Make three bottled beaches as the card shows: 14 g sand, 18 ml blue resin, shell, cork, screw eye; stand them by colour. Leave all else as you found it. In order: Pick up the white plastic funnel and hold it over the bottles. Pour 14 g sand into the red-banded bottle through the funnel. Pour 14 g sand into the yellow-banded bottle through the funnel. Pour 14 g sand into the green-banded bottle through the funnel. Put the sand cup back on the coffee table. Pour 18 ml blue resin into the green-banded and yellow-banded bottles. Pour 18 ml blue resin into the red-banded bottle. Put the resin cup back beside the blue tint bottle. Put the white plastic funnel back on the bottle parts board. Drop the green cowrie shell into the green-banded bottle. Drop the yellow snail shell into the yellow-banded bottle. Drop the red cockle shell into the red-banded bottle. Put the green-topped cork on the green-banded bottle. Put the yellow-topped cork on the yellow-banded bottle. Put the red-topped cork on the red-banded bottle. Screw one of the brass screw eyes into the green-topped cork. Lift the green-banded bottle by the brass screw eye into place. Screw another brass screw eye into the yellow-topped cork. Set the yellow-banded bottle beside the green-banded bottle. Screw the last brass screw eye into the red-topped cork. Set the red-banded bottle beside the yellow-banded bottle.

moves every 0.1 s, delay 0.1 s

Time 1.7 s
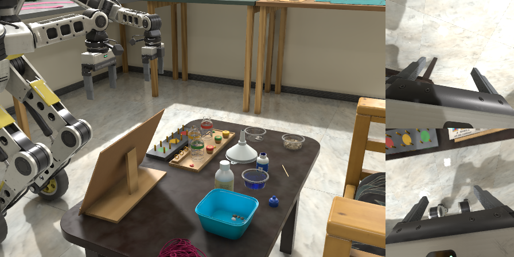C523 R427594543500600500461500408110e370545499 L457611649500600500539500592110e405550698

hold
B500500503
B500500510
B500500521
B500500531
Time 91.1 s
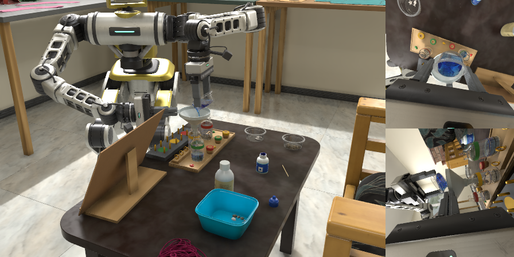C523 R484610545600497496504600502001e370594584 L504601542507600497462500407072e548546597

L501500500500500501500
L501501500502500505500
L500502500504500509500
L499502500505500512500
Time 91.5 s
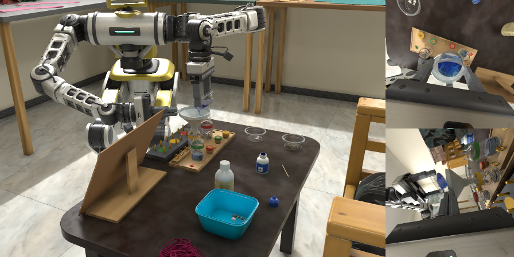C523 R484610545600496496504600502001e370594584 L504602542504600498462500407072e549547598

L500502500505500513500
L500502500504500513500
L499501500504500511500
L500500500502500506500
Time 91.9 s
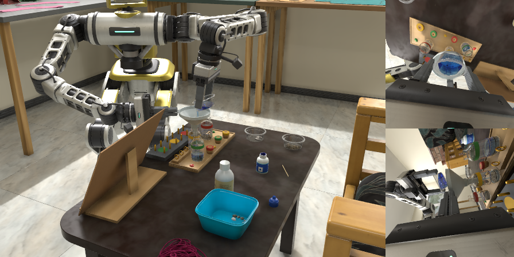C523 R484610545600497496504600502001e369594584 L504603542485599506462500407072e551550600

hold
L500500500500500500500
hold
hold
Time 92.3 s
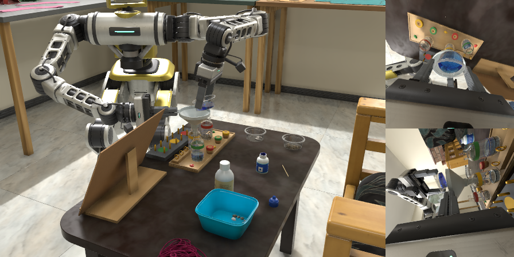C523 R484610545600496496504600502001e369594584 L504603542480598508462499407072e551551600

hold
hold
hold
hold
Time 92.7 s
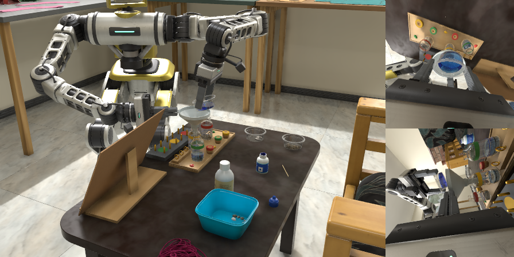C523 R484610545600497496504600502001e369594584 L504603542480598508462500407072e551551600

hold
hold
hold
hold
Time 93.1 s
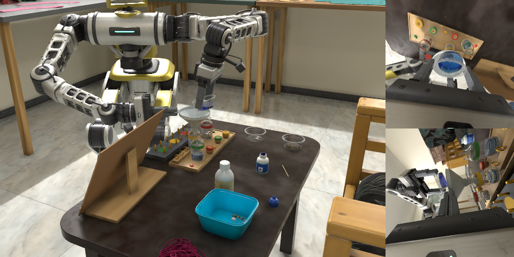C523 R484610545600496496504600502001e370594584 L504603542480598508462500407072e551551600

hold
hold
hold
hold
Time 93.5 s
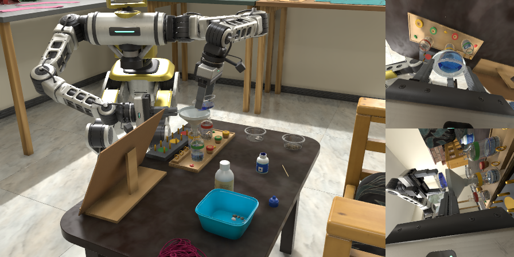C523 R484610545600496496504600502001e370594584 L504603542480598508462500407072e551551600

hold
hold
hold
hold
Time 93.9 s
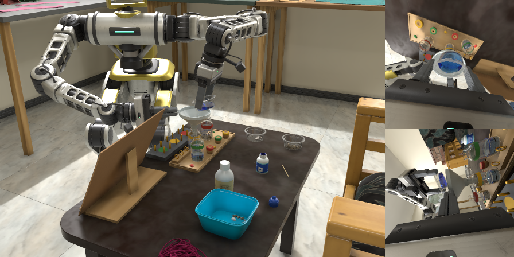C523 R484610545600497496504600502000e370594584 L504603542480598508462500407072e551551600

hold
hold
hold
hold
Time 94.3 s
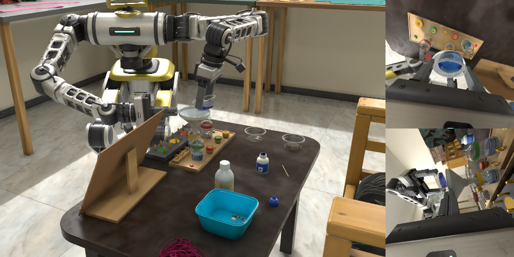C523 R484610545600497496504600502000e370594584 L504603542480598508462500407072e551551600

hold
hold
hold
hold
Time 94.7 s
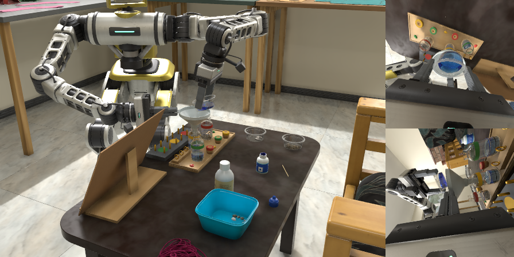C523 R484610545600497496504600502000e370594584 L504603542480598508462500407072e551551600

hold
hold
hold
hold
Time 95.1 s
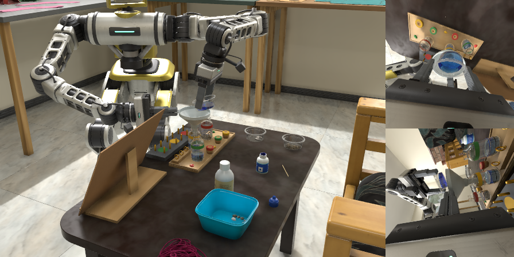C523 R484610545600497496504600502000e370594584 L504603542480598508462500407072e551551600

hold
hold
hold
hold
